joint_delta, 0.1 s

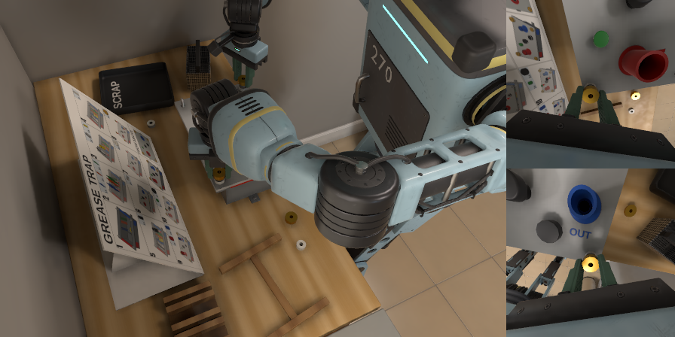R joints 86 59 -83 128 81 -91 -146, 343 -244 993, -1 0 -100, 58 -81 0, 27. L joints 106 14 -105 87 96 -76 148, 467 30 991, 0 0 -100, -97 24 0, 27. Torso joints 506. Base. Camera 559 524 1705, -19 -55 -81, -96 26 5

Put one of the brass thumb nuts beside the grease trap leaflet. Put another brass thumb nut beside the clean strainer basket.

R505504499503503504339495 L513498488502512509660495 B500500500
